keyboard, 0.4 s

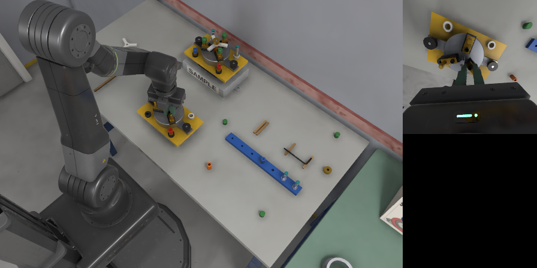R -122 954 629, -1 100 0, 96 0 -30, 14. Base. Camera 1068, -1 87 49, 100 1 0

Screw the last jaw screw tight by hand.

> d2 f1 s5 q21
